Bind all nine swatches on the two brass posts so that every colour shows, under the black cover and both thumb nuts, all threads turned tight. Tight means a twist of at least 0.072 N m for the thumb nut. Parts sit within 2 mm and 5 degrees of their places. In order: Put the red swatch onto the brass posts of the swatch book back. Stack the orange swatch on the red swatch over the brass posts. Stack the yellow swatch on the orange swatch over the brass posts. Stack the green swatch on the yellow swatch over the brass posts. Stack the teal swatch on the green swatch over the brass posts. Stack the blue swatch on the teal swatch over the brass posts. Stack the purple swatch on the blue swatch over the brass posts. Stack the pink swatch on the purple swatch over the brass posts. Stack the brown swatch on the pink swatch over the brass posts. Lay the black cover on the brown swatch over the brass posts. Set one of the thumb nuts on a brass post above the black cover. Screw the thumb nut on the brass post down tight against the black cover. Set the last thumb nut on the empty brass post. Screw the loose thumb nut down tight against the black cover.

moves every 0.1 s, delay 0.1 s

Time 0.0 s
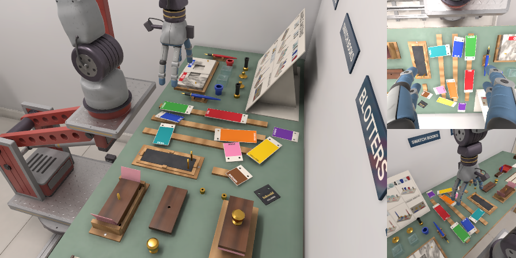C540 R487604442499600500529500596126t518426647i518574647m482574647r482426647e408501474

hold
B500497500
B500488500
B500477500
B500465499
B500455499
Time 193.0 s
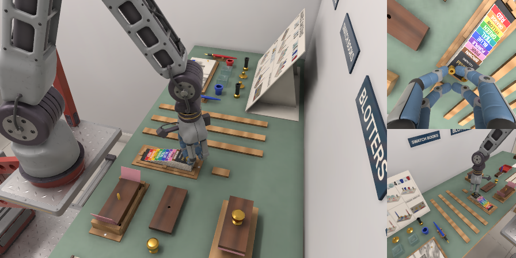C540 R500647392507600503463499593010t519488647i518514646m482507645r482492645e439508392

hold
hold
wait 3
R501500499500510500500t500505498i500492497m500498499r500502499
R501501497499523500500t500509497i500487495m500493497r500507497
R501501495500537500500t500511495i500484493m500490495r500510495
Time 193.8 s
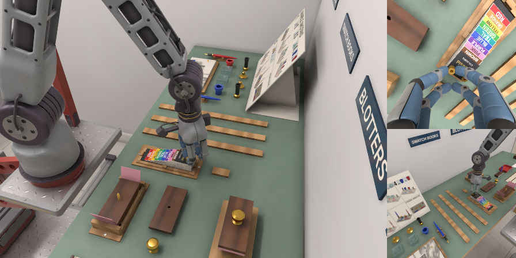C540 R500646392507600503468500595010t519488647i518514646m482507645r482493645e439508392

R500500493500548500500t500512495i500483493m500490495r500510495
R499500492500554500500i500485494m500491496r500509496
R497501492501555500500i500484493r500509496
R496501493501555500500
R495500494500556500500
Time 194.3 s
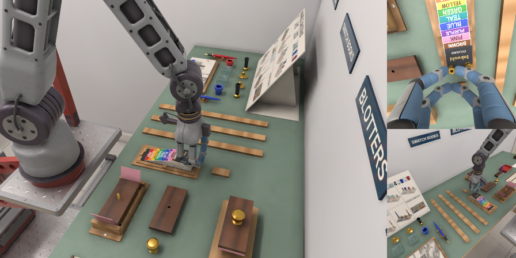C540 R500647388506600496552500586009t519489647i518513646m482506644r482494644e439508392

R494500496500556500500
R492500497500557500500
R492501499500558500500
R492501500501558500500
R493501502501558500500
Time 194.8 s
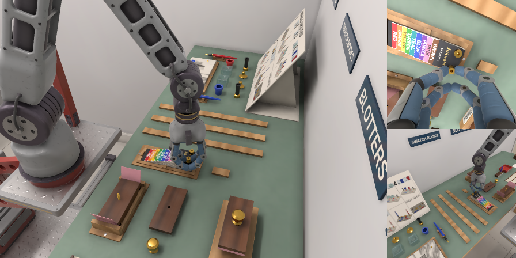C540 R496647386500600493600500497009t519489647i518513646m482506644r482494644e439508392

R493500504500558500500
R494500505500558500500t500511495i500485494
R495501506500558500500
R497501507500558500500
R499500508501559500500
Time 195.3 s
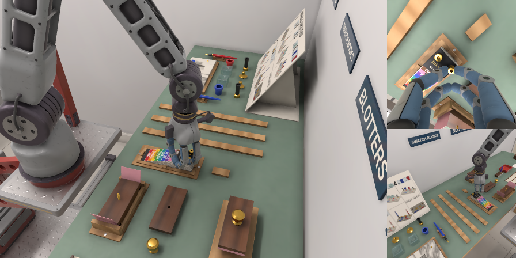C540 R492647389494600497544500410009t519488647i518513646m482506644r482494644e439508392

R500500508501559500500
R502501508500558500500
R503501507500548500500
R503500504501534500500
R502500502501519500500
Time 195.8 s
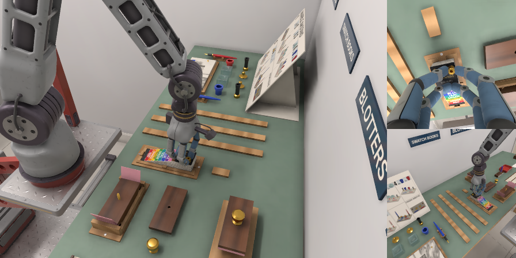C540 R493647393494600503445500417009t519488647i518513646m482506644r482494644e439508393

R501501500500508500500
R500501500
hold
Ri500486494
R500500499500498500500t500505498i500494498m500496498r500504498
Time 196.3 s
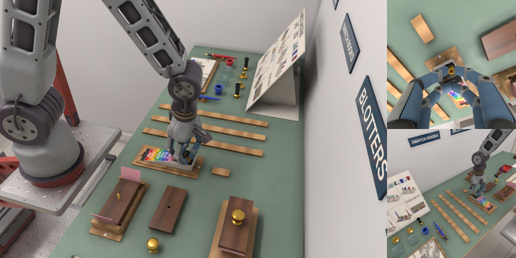C540 R493647394495600505431500428009t518488647i518513646m482506644r482494644e439508392

R499500499500497500500t500499500i500500501m500501500r500499500
R499498499500490500500i500501500
R498496498500481500500m500501500r500499500
R498496496500467500500t500500499i500501500m500501500
R497498493499453500500t500499500i500502500m500502500r500498500
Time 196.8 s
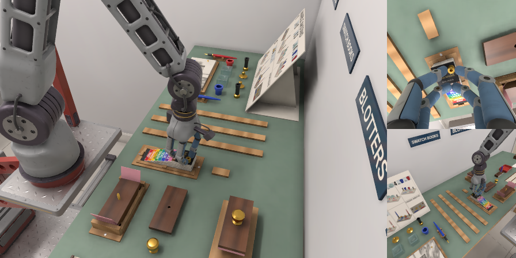C540 R492646393494600504449500414013t519486647i518514646m482507644r482492644e438508392

R498499492499445500500t500498500
R500499492499443500500
R502500492500443500500t500499500i500499500
R504500493500443500500i500499500m500504501r500497501
R505500493499443500500m500505502r500495502
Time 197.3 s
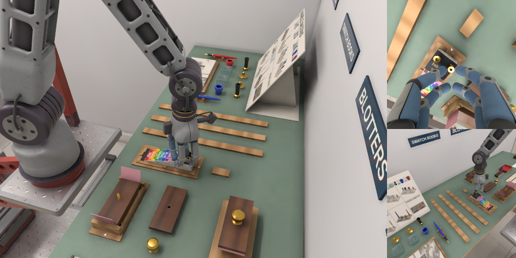C540 R492645389494600497547500412016t519484647i518515647m482509644r482491644e437508392

R506500495499442500500m500505502r500495502
R507500496499442500500i500501500m500504501
R508500498500443500500r500498501
R509499499500443500500
R508499501499443500500r500499500
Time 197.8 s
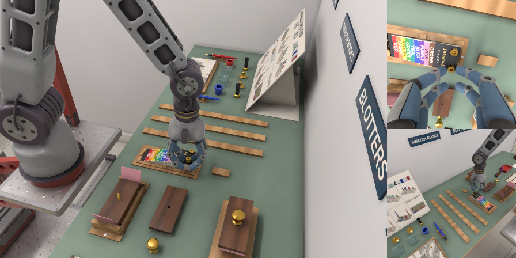C540 R496645386500600493600500500016t519484647i518516647m482515646r482485647e438508392

R508500503499442500500
R507500505500442500500
R506500506500444500500
R504500507500445499500
R502502507499445500500
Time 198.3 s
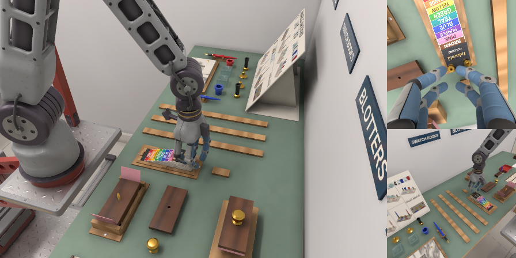C540 R500645389506600497548500588016t518484647i518516647m482516646r482485646e438508392

R501503508499445500500
R500504507500452500500
R499502505500464500500
R499501503500478500500
R500500502500490500500
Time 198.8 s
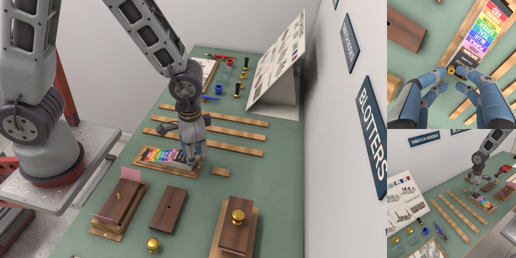C540 R500646392507600502467500594016t519484647i518516647m482516646r482485646e439508392

R500500500
hold
hold
R500500499500502500500t500504499i500497500m500497500r500503500
R500500499500505500500t500506499i500495500m500496500r500505500
R501500498500512500500t500505500
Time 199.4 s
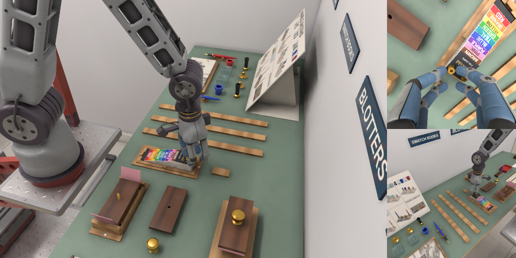C540 R500646392506600503463500593015t519485647i518516647m482515646r482485646e439508392

R501500497500522500500t500501500i500498499m500499500r500501500
R501500495500536500500t500506497i500490495m500492496r500508496
R500500493500548500500t500511494i500482491m500485492r500515492
R499501492501554500500t500514493i500480490m500483491r500517491
R497500492501555500500t500514493i500478490m500486493r500514493
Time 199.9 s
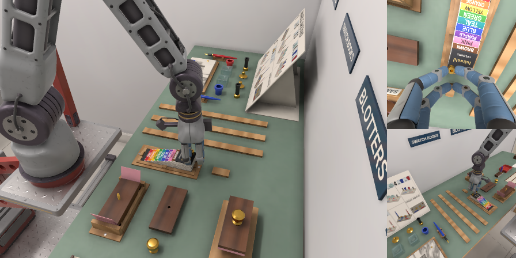C540 R501646390507600499516500599009t518488646i518513646m482507643r482494644e439508392

R495500493500556500500t500514493m500486493r500514493
R494500495500557500500i500478490m500486494
R493500496501557500500
R492500497501557500500
R492500499500558500500
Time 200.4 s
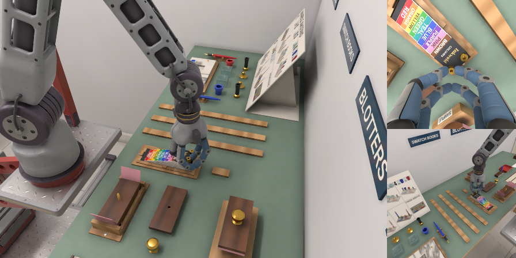C540 R498647387503600494593500536008t518488646i518513646m482506643r482495643e439508392

R492500501500558500500
R492500503501558500500
R493500504501558500500
R494500505501558501500
R496500507501557500500
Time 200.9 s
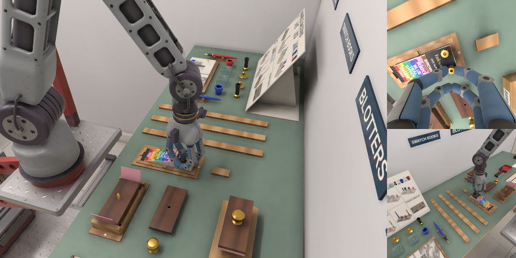C540 R493647387496600495575500434008t518488646i518512646m482506643r482495643e438508392

R497500508500557500500
R499500508500558500500
R501500508501558500500
R502500507501556500500
R503500506500546500500
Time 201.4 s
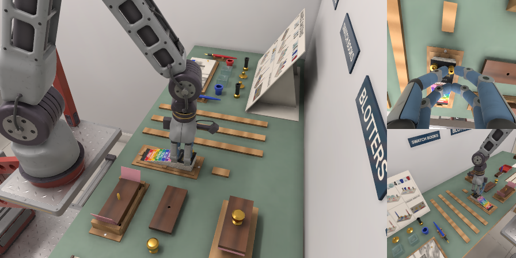C540 R492647392494600502477500403008t518488646i518512646m482506643r482495643e439508392

R503500504500533500500
R502500502500518500500
hold
R500500500500501500500
hold
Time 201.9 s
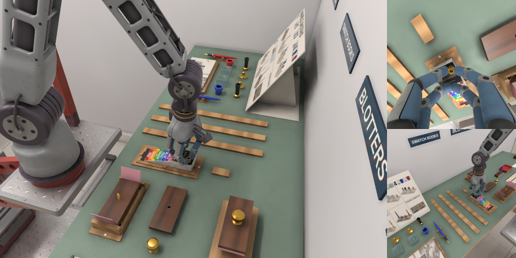C540 R493647394495600504431500427008t518488646i518512646m482506643r482495643e439508393

Rt500513494i500482492m500488494r500512494
R500500499500498500500t500506498i500492497m500495498r500505498
R500499499500496500500t500499500i500500501m500500501r500499500
R499497499500490500500i500501500m500501500
R498495498500481500500
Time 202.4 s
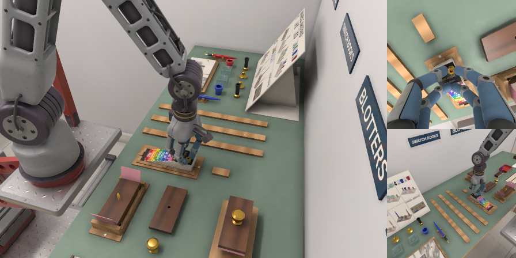C540 R493646394495600504434500424011t518486646i518513647m482506644r482493644e439508393

R497496495500465500500t500500499i500500499m500501499r500500499
R498498493500451500500i500500499
R499500492499445500500
R500500492499443500500i500501500m500501500r500499500
R501500492500442500500t500499501m500505502r500495502
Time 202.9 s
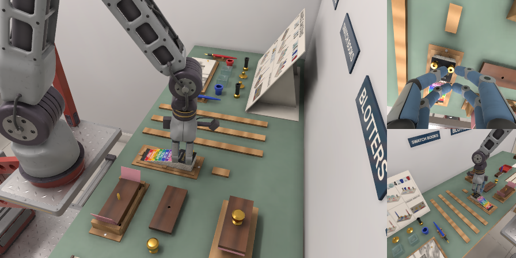C540 R492645390493600499508500400012t518486645i518514646m482508643r482492643e437508392

R503500493500443500500i500501501
R505500494499443500500i500501501m500505502r500495502
R507500495499442500500i500501501m500504502r500496502
R508500496499442500500i500501500
R508500497500443500500t500499500m500502501r500498501
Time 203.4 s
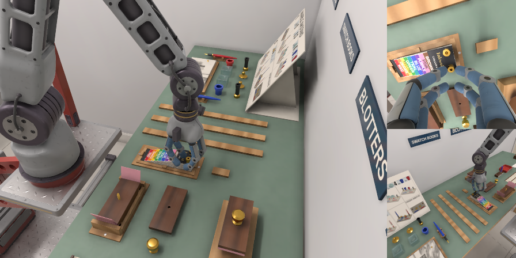C540 R495645387497600493592500461014t518485646i518515647m482514646r482486646e437508392

R508500500500443500500
R508500502499443500500m500501500r500499500
R507500504499442500500
R507500505500442500500
R506500506500444500500
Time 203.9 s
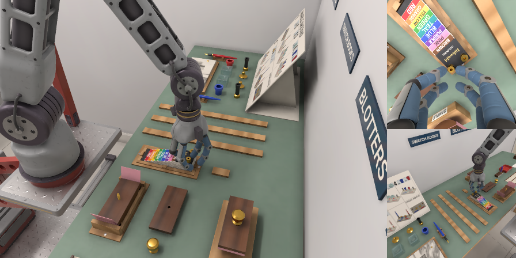C540 R499645387504600494578500563016t518484646i518516646m482515647r482485646e438508393

R504501506500445500500
R502502507500445500500
R501504508500445499500
R500503507499453499500
R499502505499465500500
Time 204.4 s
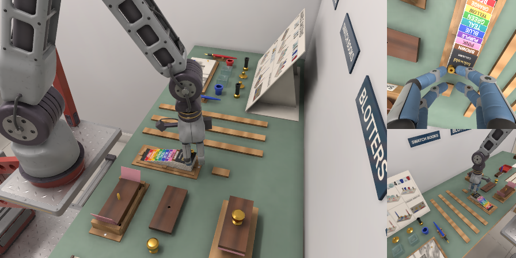C540 R501646391507600501487500599016t518484646i518516646m482516647r482485646e438508392

R499501503500479500500
hold
hold
hold
R500499500500501500500t500503500i500497500m500496500r500503500
R500500499500504500500t500504500i500495500m500495500r500504500
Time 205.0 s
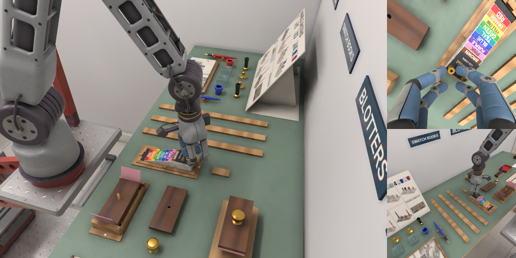C540 R500647392507600503463500593016t518484646i518516646m482516647r482485646e439508392

R501500498500513500500t500504500m500495500r500504500
R501500496500523500500t500501500i500499500m500499500r500501500
R501500494500536500500t500505497i500490495m500492496r500508496
R500500493501548500500t500511494i500482491m500484492r500516492
R499500492501553500500t500514494i500478489m500481490r500519491
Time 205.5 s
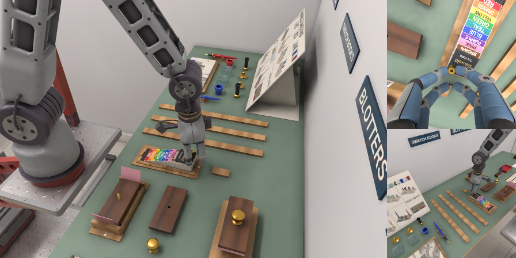C540 R501646391507600500496500600011t518487646i518514647m482510646r482489646e439508392

R497500492500555500500t500514494i500478489
R495500493500556501500i500477489m500485492
R494500495501557500500
R493500496501557500500r500515492
R492500497500557500500
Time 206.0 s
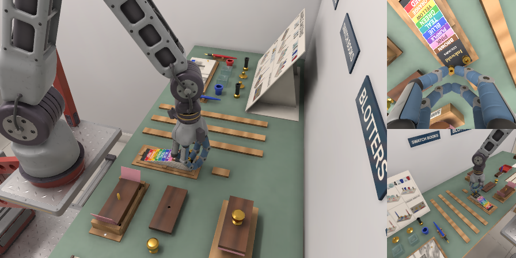C540 R499647387504600494584500554008t518488646i518512646m482505644r482494643e439508392

R492500499500558500500
R492500501501558500500
R492500503501558500500
R493500504501558500500
R494500505500557500500
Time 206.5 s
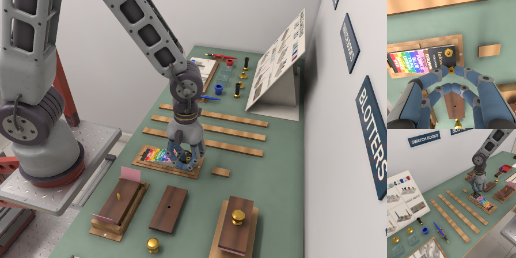C540 R494647387497600494587500451008t518488646i518512646m482505644r482495643e439508392

R495500507500557501500
R497500508501558500500t500515493i500479490
R499500508501558500500
R501500508501557500500
R502500508500556500500
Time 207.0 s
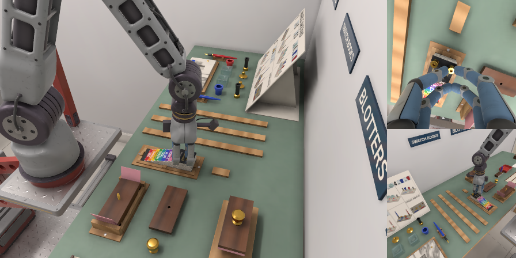C540 R492647391493600500498500400008t518488646i518512646m482505644r482495643e439508392

R503500506500547500500
R503500504500533500500
R502500502500518500500
hold
hold
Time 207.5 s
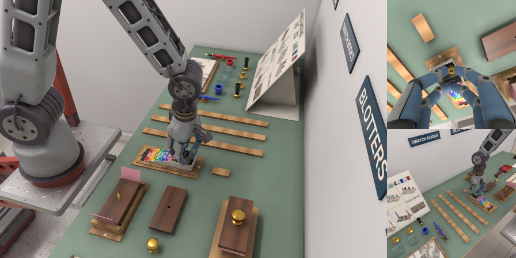C540 R493647394495600504432500427008t518488646i518512646m482505644r482495643e439508393

R500500499500498500500t500512495i500482492m500487494r500512494
R499499499500496500500t500505498i500492497m500494498r500505498
R499497498500488500500t500499500i500501500m500501500r500500501
R498495497500477500500r500499500
R497496495500462500500i500501500
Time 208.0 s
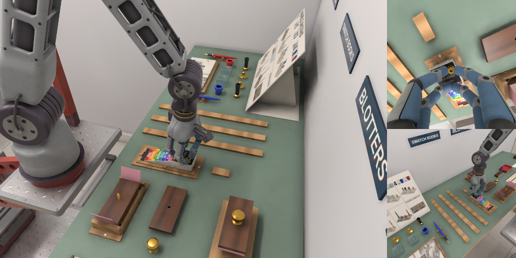C540 R493646394495600504438500422010t518487646i518513646m482506644r482494644e438508392

R497498493500450500500t500500499m500500499r500499499
R499500492499444500500i500501500
R500500492499443500500t500499500
R502500492500443500500
R504500492500443500500m500504501r500497501
